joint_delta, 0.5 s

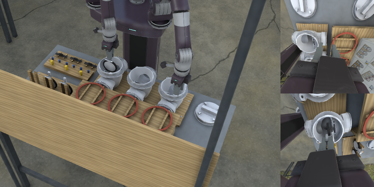R joints -41 19 29 117 0 15 -49, 285 3 224, -1 -1 -100, 100 1 -1, 9. L joints 35 36 7 99 0 39 46, 408 433 282, 0 0 -100, 99 -17 0, 30. Torso joints 832. Base. Camera 1531 697 1559, -61 -25 -76, -41 91 3

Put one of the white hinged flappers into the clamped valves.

R499587517475502417499491 L500499500501501500499500 B500500500
